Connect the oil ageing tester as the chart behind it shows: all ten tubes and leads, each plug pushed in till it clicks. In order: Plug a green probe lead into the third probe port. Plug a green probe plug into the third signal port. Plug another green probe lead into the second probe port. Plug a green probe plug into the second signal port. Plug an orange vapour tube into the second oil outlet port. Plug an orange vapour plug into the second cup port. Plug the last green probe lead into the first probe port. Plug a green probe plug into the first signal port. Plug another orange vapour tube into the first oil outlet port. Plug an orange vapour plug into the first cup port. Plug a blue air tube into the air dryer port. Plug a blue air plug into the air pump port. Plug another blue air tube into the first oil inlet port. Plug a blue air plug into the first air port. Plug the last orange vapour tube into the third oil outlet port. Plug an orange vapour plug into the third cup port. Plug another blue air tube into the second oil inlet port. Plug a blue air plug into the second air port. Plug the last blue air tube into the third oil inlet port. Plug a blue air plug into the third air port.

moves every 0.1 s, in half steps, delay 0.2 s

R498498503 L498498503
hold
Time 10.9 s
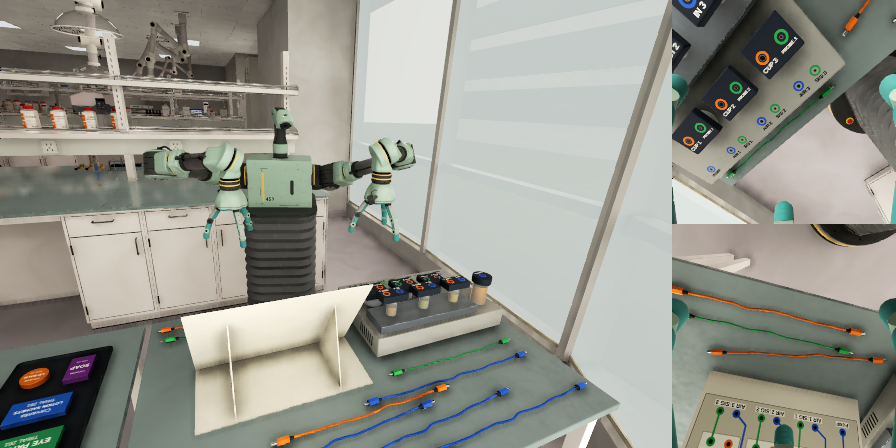C519 R426594493500600500599500510142t500418647i571541647m429541647e362545521 L539586496500600500401500490142t500582647i571459647m429459647e565537561

hold
hold
hold
hold
hold
L499496502
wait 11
R499492502 L498492503
R499478502e504484498 L498478503e495484494
R499460502e504466498 L498460503e495464494
R498440503e504446498 L498440503e495446494
R498430503e506436499 L498428503e492436494
R498432503e506438499 L498432503e493440492
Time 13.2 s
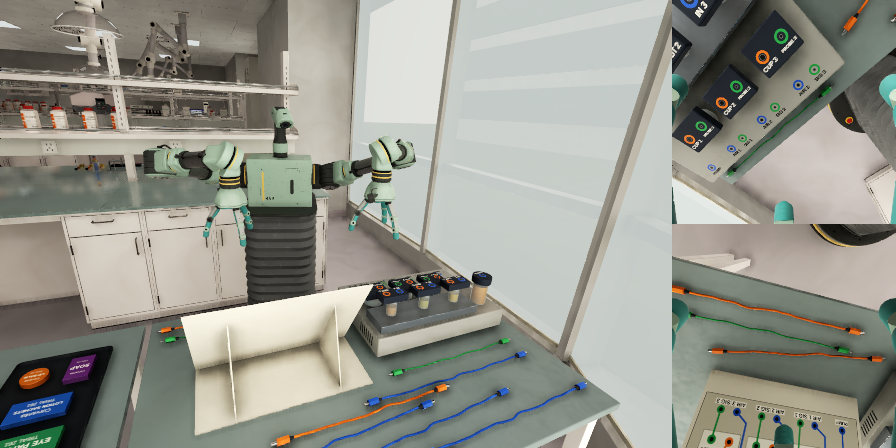C519 R426590493500600500599500510142t500418647i571541647m429541647e362541521 L539582496500600500401500490142t500582647i571459647m429459647e565532562

R498438503e504442498 L498436503e493442492
R499446502e502448497 L499444502e496446492
R499458502e501456496 L499456502e499454492
R499474502
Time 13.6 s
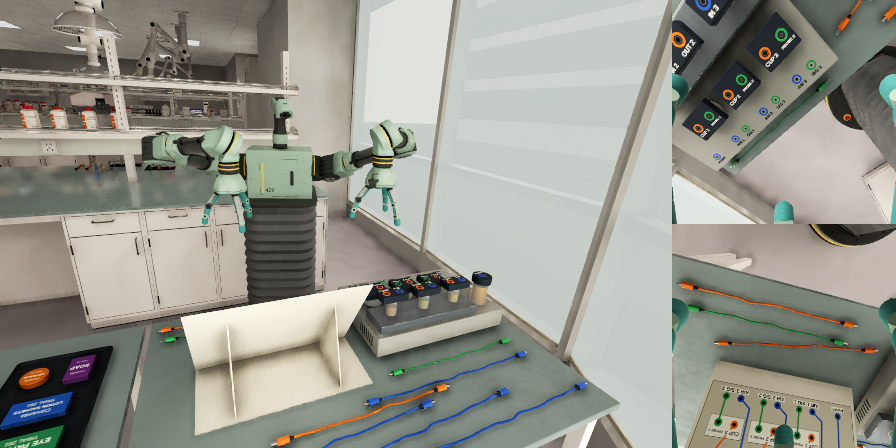C519 R426580493500600500599500510142t500418647i571541647m429541647e362531521 L539572496500600500401500490142t500582647i571459647m429459647e565522562

hold
hold
hold
hold
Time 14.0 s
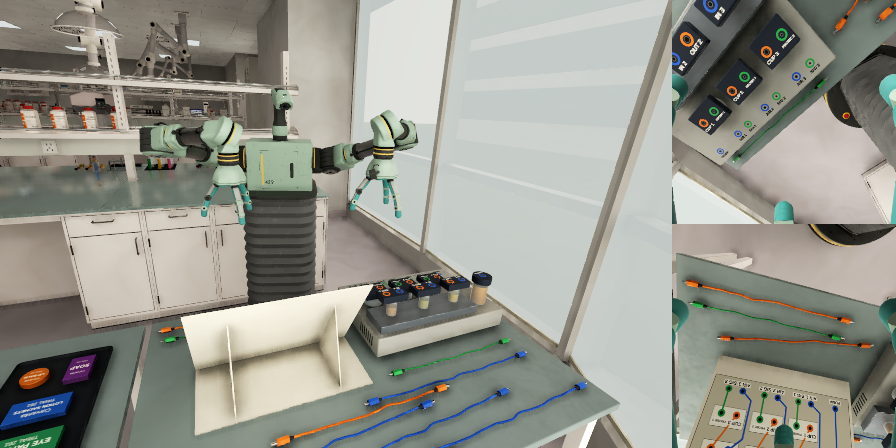C519 R426576493500600500599500510142t500418647i571541647m429541647e362527521 L539568496500600500401500490142t500582647i571459647m429459647e566519561

hold
hold
B502498504
B505494513
B510488527
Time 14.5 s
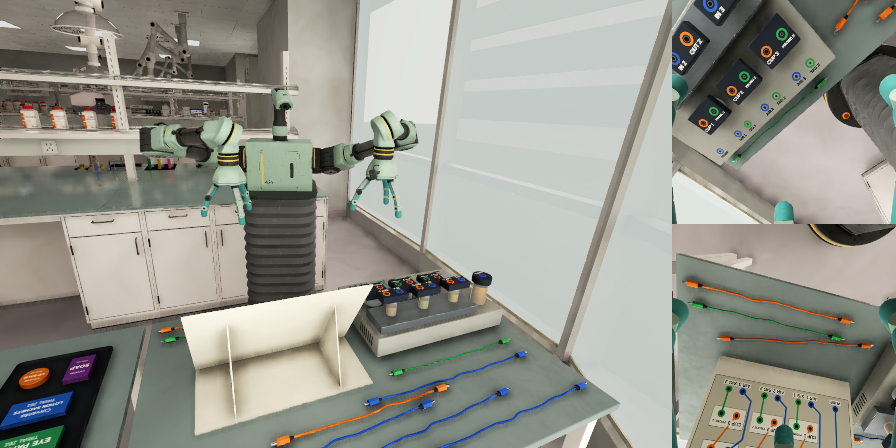C519 R426576493500600500599500510142t500418647i571541647m429541647e362527521 L539568497500600500401500490142t500582647i571459647m429459647e566518562

B515482540
B521477552
B525473561
B529469570
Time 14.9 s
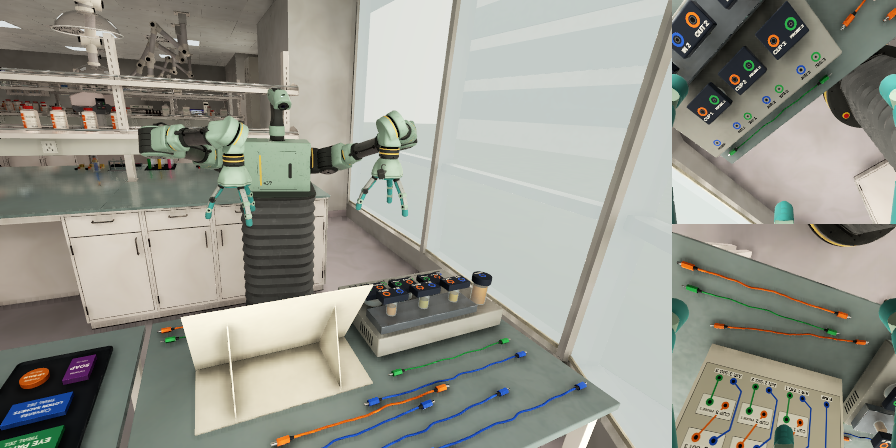C519 R433576486500600500598500520142t500418647i571541647m429541647e367527507 L546568501500600500402500480142t500582647i571459647m429459647e565518567

B531467577
B533465581
B534464583
B534464583
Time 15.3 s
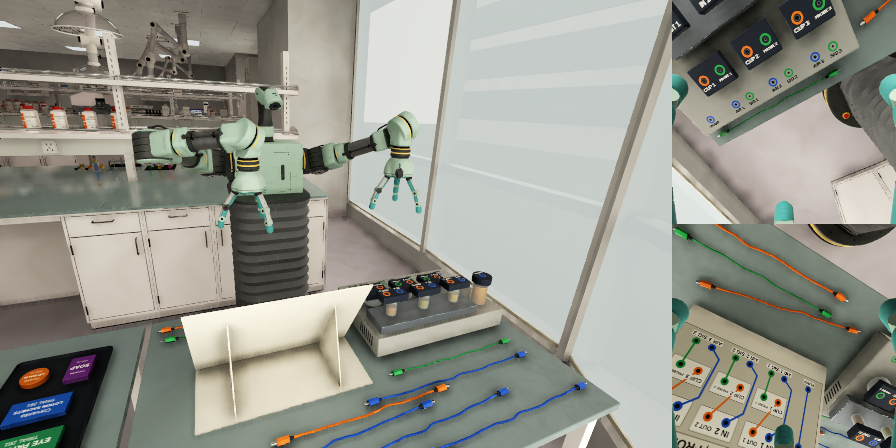C519 R452576471500600500590500543142t500418647i571541647m429541647e381527479 L558568511500600500410500457142t500582647i571459647m429459647e562519580

B533466581
B531468576
B528470569
B524473560
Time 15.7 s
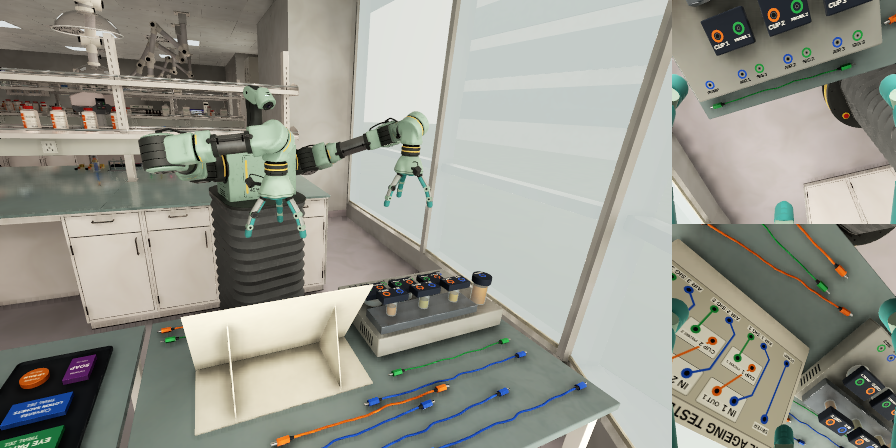C519 R471576462500600500580500560142t500418647i571541647m429541647e402527454 L566568523500600500420500440142t500582647i571459647m429459647e556519593

B519478549
B515483537
L496496505 B510489525
B504495512
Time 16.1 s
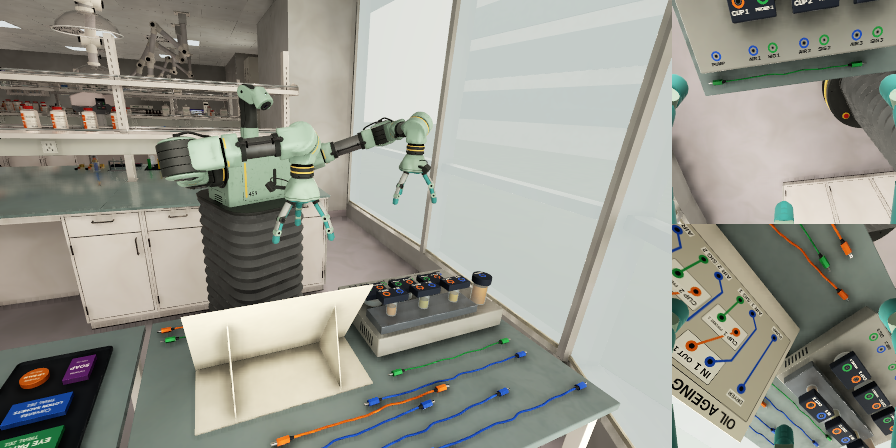C519 R485576458500600500571500571142t500418647i571541647m429541647e418527440 L571568532500600500429500429142t500582647i571459647m429459647e551518600

hold
hold
hold
hold
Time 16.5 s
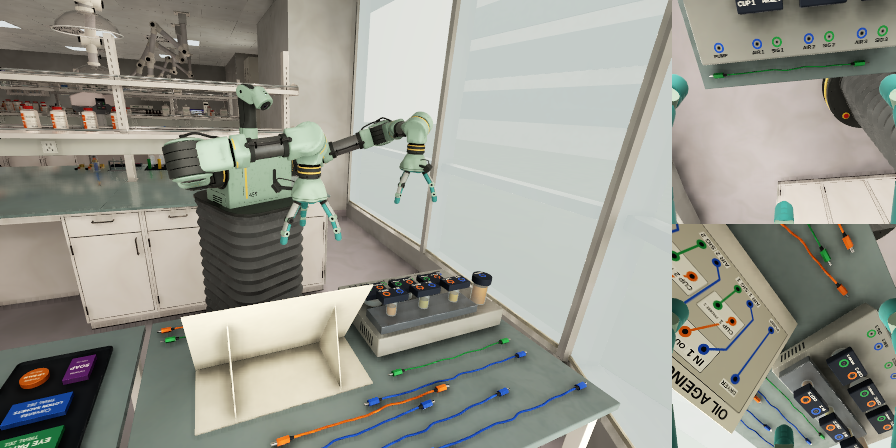C519 R487576459500600500569500572142t500418647i571541647m429541647e420527438 L572568534500600500431500428142t500582647i571459647m429459647e550518601

hold
hold
hold
hold
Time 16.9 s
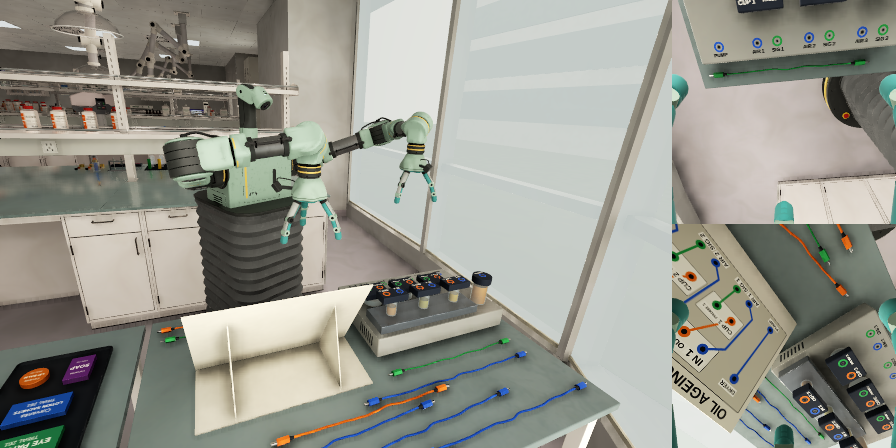C519 R487576458500600500569500572142t500418647i571541647m429541647e421527438 L572568533500600500431500428142t500582647i571459647m429459647e550518600

hold
R485492506501500498500t500507500i494496500m506496500 L496500502500494500500t500492500i493504500m507504500
R471486511504500495500t500512500i490494500m510494500 L494506501500488500500t500488500i489506500m511506500
R444474520510500490500t500511500i490495500m510495500 L493514500500476500500t500489500i490506500m510506500
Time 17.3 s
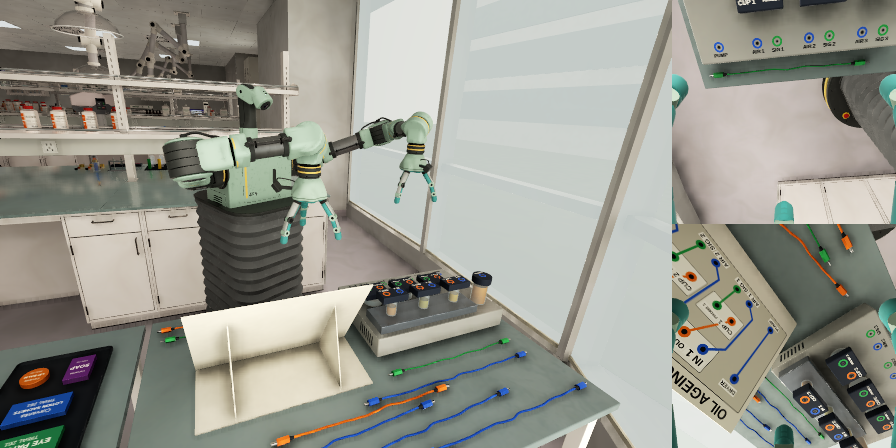C519 R487576459500600500569500572139t500423647i567538647m433538647e420527438 L572568534500600500432500427138t500577647i567462647m433462647e550518601

R420462529514500485500t500509499i491495499m509495499 L490520500500464500500t500492500i491505500m509505500
R398452538518500483500t500506500i491495500m509495500 L489524501500456500500t500494500i490506500m510506500
R389448543519500482500t500505500i491494500m509494500 L488526503500450500500t500495500i490506500m510506500
R389448543519500482500t500505500i490494500m510494500 L488526503500450500500t500494500i491505500m509505500
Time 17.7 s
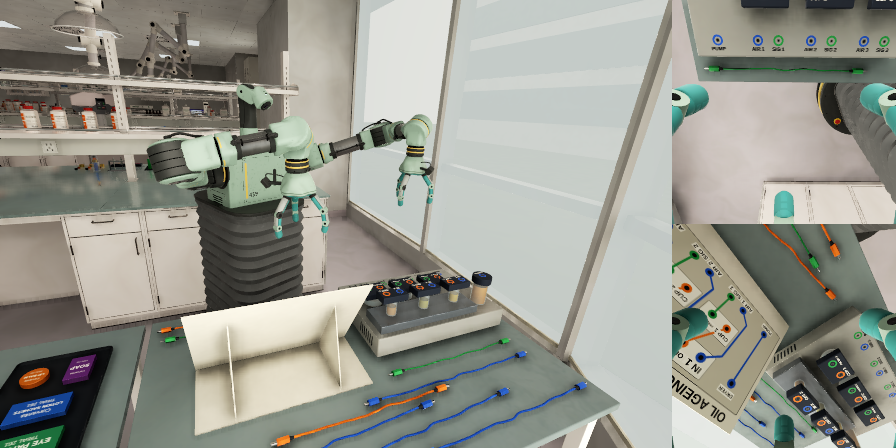C519 R477571463506600506569491572114t500434647i556532647m444532647e409528434 L571571534500600500444500417114t500567647i556468647m444468647e551521601

R394452542518500483500t500507500i490494500m510494500 L489528501501448498500t500493500i490506500m510506500
R413460534514500488500t500508500i490494500m510494500 L490530503501448498500t500492500i490506500m510506500
R438470525512500491500t500508500i490494498m510494498 L492530501500448500500t500492499i490506498m510506498
R463482515t500508500i490494494m510494494 L490530503500448500500t500492500i490506494m510506494
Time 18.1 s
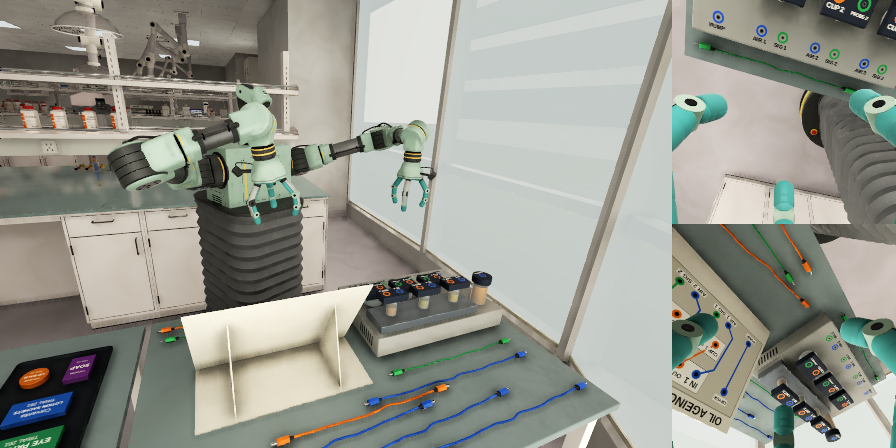C519 R461563469516597515568478570091t500442647i544525647m456525647e392531431 L569576534500600500470500405090t500558647i544475647m456475647e552524602

Rt500508500i490494490m510494490 L490530503500448500500t500491500i490506490m510506490
Rt500509500i489494488m511494488 L490528503500448500500t500491500i489506488m511506488
Rt500512495i490495492m510495492 L490528503498448499500t500488494i490505491m510505491
Rt500512491i496498496m504498496 L490528503498448499500t500488490i491505496m509505496
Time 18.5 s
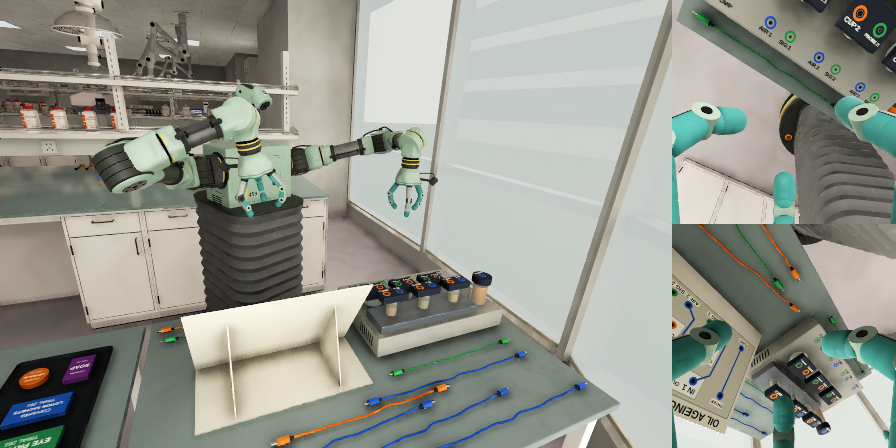C519 R456561471518597518567474569059t500454647i528516635m472516635e388532431 L568581534500600500502500400058t500546646i528484635m472484635e553528603

Rt500512488i497499499m503499499 L488528503500448500500t500488488i492505499m508505499
Rt500511490i499499499m501499499 L489528504500448500500t500489492i495503500m505503500
Rt500508498i493496496m507496496 L490530503500450500500t500491496i496502500m504502500
Rt500495504i499499500m501499500 L490530503500450500500t500494498
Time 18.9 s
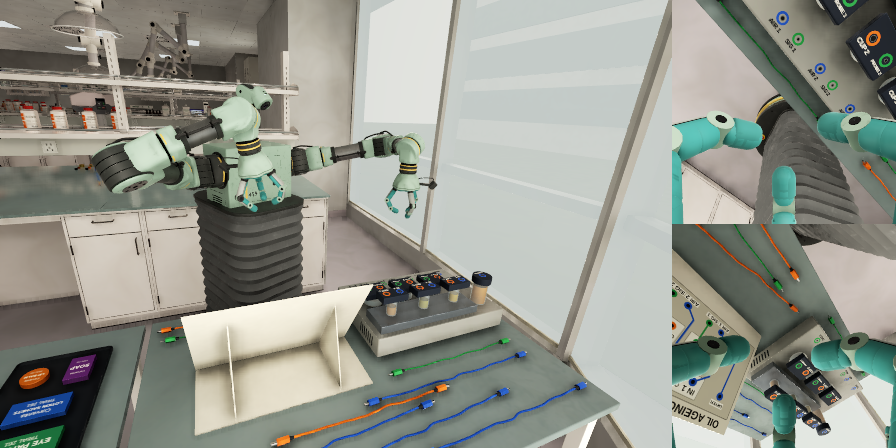C519 R456561471518597519567474569044t500468635i525515633m475515633e388532431 L567586534500600500527500404036t500531634i520488633m480488633e554532604

Rt500497501 L489530501500450500500t500495499
Rt500501497 L489528501500448500500t500496500
Rt500505495 L490528503500448500500t500497499i499501499m501501499
Rt500503498i496498498m504498498 L490528503500448500500t500496499i496502498m504502498
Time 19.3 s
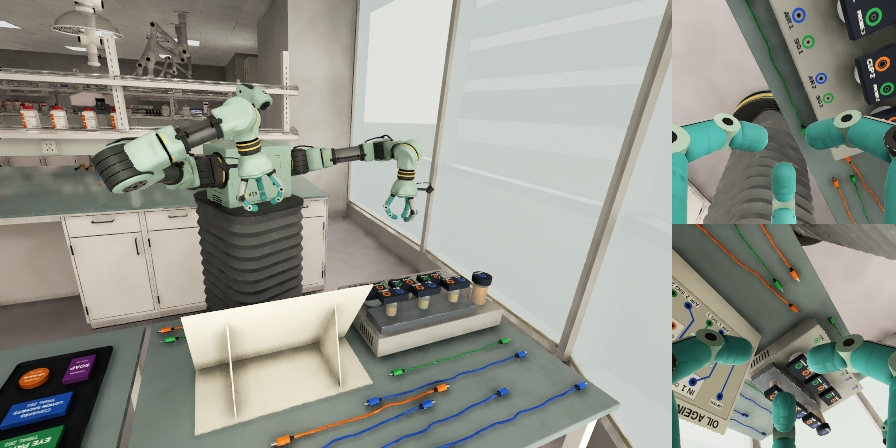C519 R456561471518597519567474569041t500469634i524514633m476514633e388532431 L566592534500600500556500417028t500523633i518489633m482489633e554536604

Rt500509495i489494493m511494493 L489528504500448500500t500498500i500500499m500500499
Rt500501500i501501500m499501500 L489528504500448500500i501500500m499500500
L490528503501448498500i502499501m498499501
L490530503500448500500
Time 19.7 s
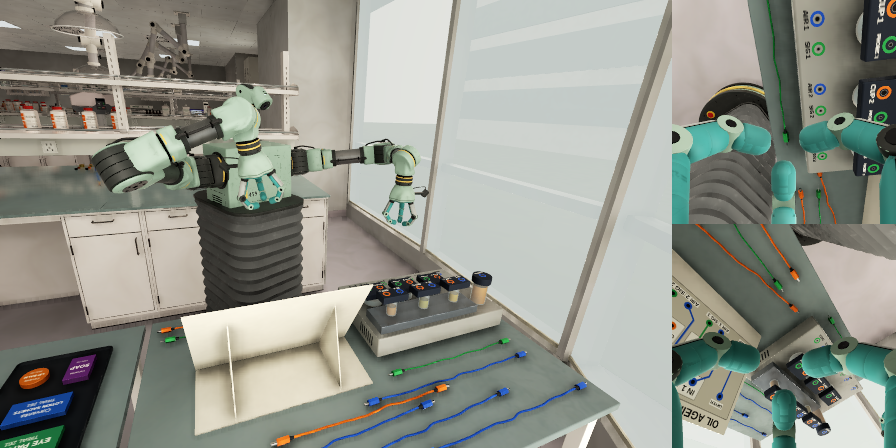C519 R456561471518597519567474569027t500475631i517510629m483510629e388532431 L564596535500600500575500434024t500521632i517490632m483490632e555540605

L489528501500448500500
L489530501500448500500
L490528503500448500500
L490528503500448500500
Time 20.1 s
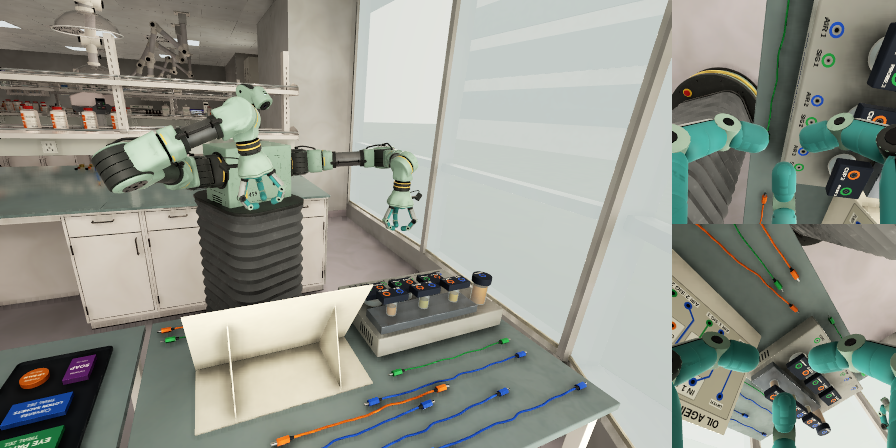C519 R456561471518597519567474569039t500472633i524514632m476514632e388532431 L563601535500600501591501458026t500521633i518490632m482490632e555544605

L490528503500448500500
L490530503500448500500
L489530501500448500500
L490530503501448498500
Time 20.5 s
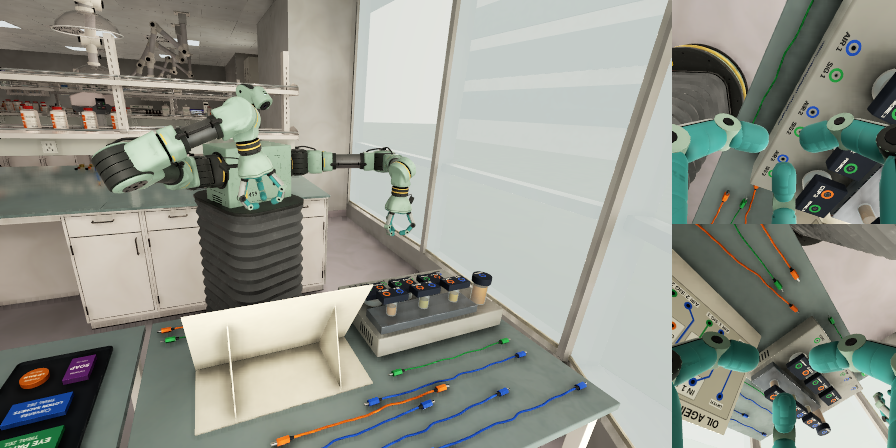C519 R456561471518597519567474569039t500472633i524514632m476514632e388532431 L562606535499600501599501486026t500521633i518490632m482490632e556548605

L490528503501450498500
L489528504500450500500
L488528503498450499500
L489530504498448499500
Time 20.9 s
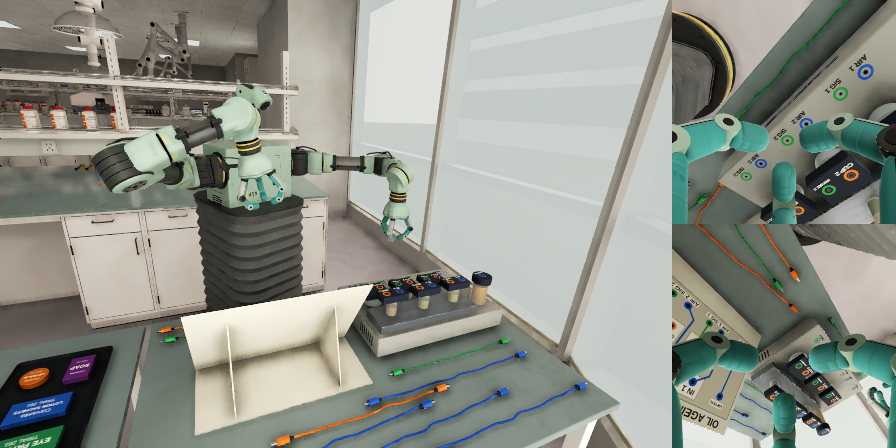C519 R456561471518597519567474569039t500472633i524514632m476514632e388532431 L561611535500600501599500515026t500521633i518490632m482490632e556553605

L490528503500448500500
L490528503500448500500
L490528503500448500500
L489528501500448500500
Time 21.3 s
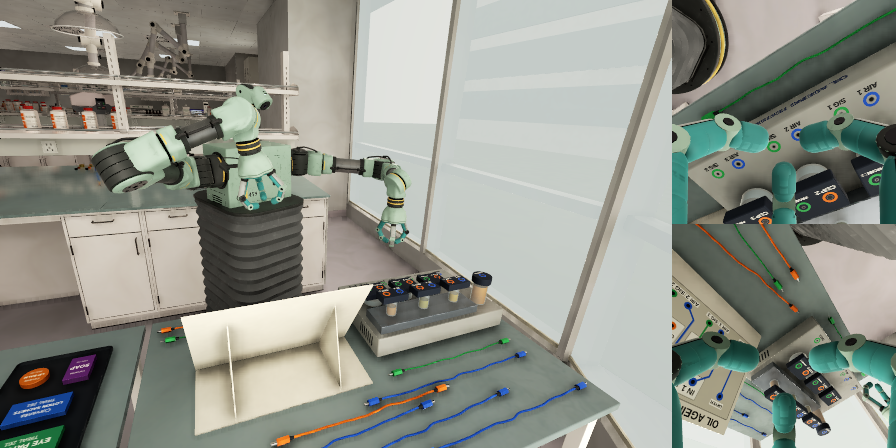C519 R456561471518597519567474569039t500472633i524514632m476514632e388532431 L559616536500600501591500542026t500521633i518490632m482490632e555557606

L490530503500448500500
L489528501500448500500
L490530503500448500500
L490528503500448500500
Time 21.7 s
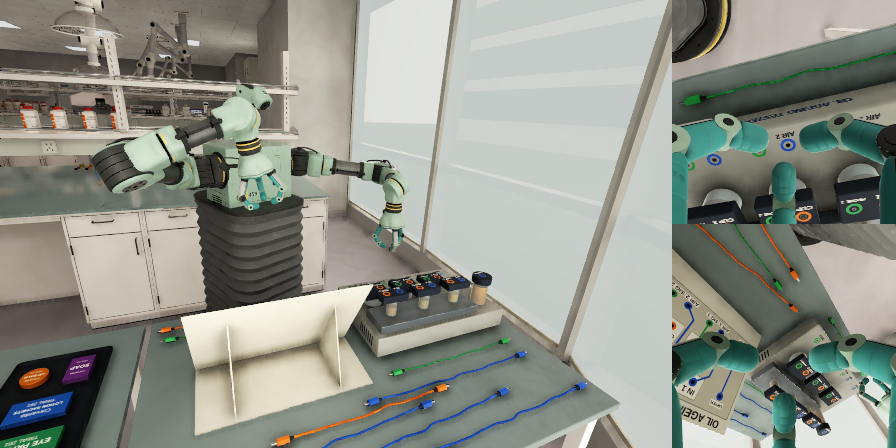C519 R456561471518597519567474569039t500472633i524514632m476514632e388532431 L558621536499600501575500567026t500521633i518490632m482490632e555562606

L490528503500452500500
L493518502498464499500
L494510501
hold
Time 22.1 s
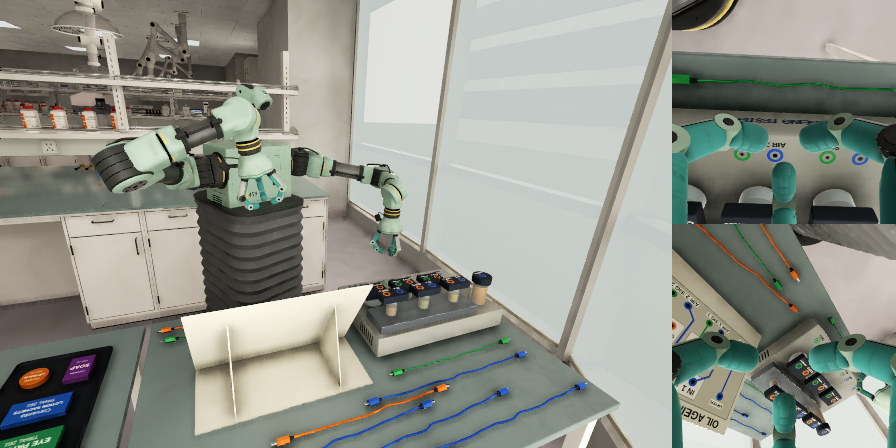C519 R456561471518597519567474569039t500472633i524514632m476514632e388532431 L557626536499600500554500584026t500521633i518490632m482490632e554566606

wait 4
R498496503 L498496503
R495494504 L498494503
hold
R496496502
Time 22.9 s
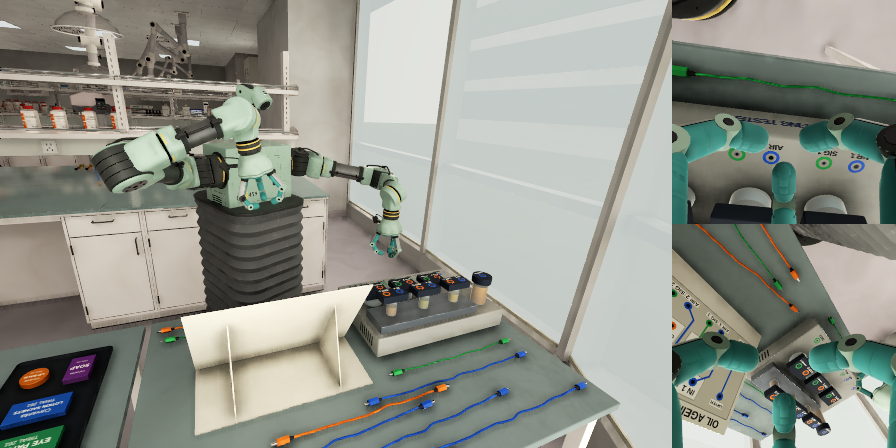C519 R456561471518597519567474569039t500472633i524514632m476514632e388532431 L557626536500600500551500586026t500521633i518490632m482490632e554567607

hold
hold
L494508501500484500500
L492518501500468500500
L490526503500454500500
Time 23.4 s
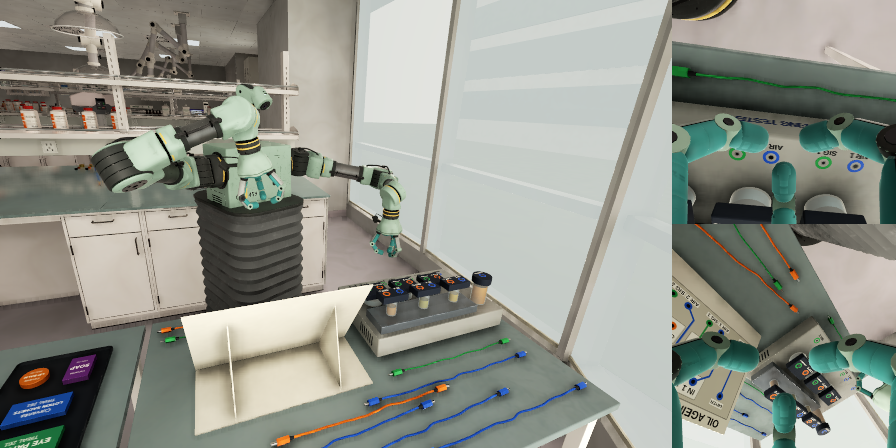C519 R456561471518597519567474569039t500472633i524514632m476514632e388531431 L556626536500600500550500586026t500521633i518490632m482490632e554567607

L490528503500450500500
L490528503500448500500
L490528503500448500500
L489528501500448500500
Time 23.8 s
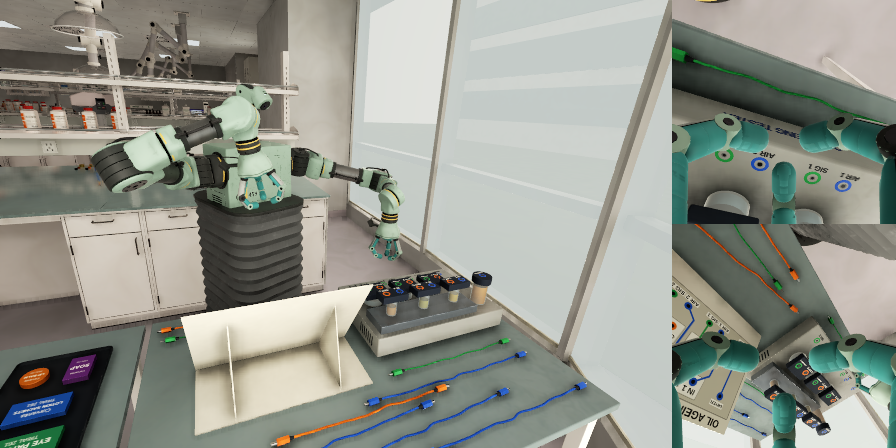C519 R456561471518597519567474569039t500472633i524514632m476514632e388531431 L555631536500600500526500597026t500521633i518490632m482490633e553571607

L489530501500448500500
L490528503500448500500
L490528503500448500500
L492528504500450500500
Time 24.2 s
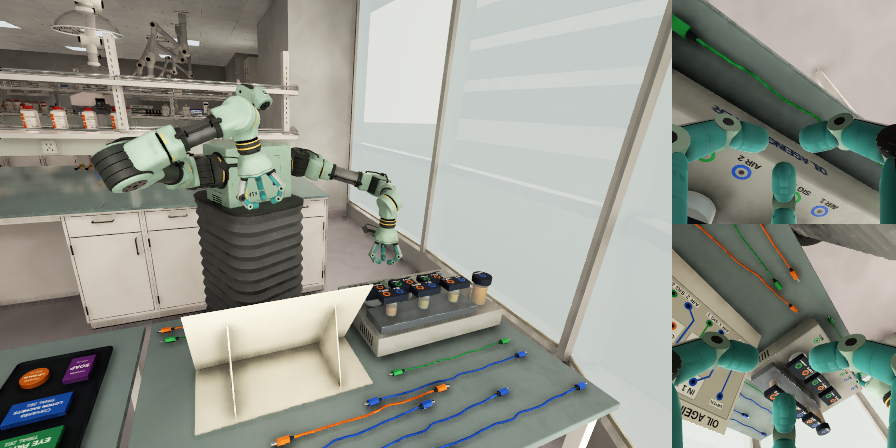C519 R456561471518597519567474569039t500472633i524514632m476514632e388531431 L554636536499600500497500600026t500521633i518490632m482490633e552576607

L490526503500454500500
L493522502500462500500
L493516502500472500500
hold
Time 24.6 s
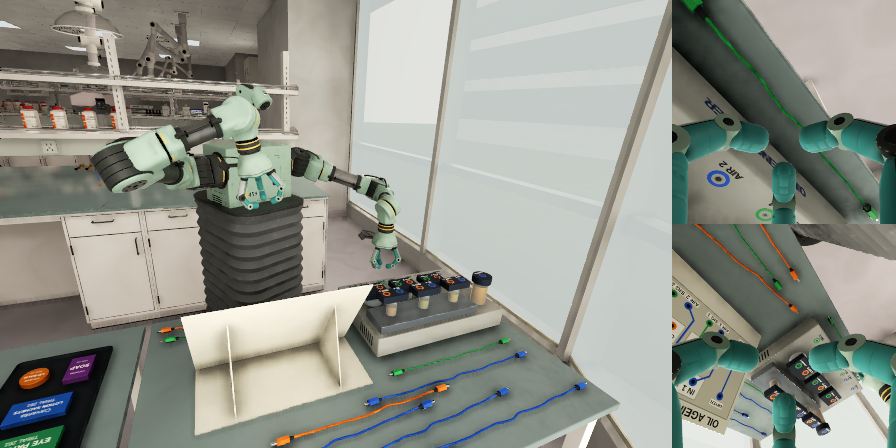C519 R456561471518597519567474569039t500472633i524514632m476514632e388531431 L553641537499600500471500596026t500521633i518490632m482490632e551580607

hold
hold
hold
L497508500
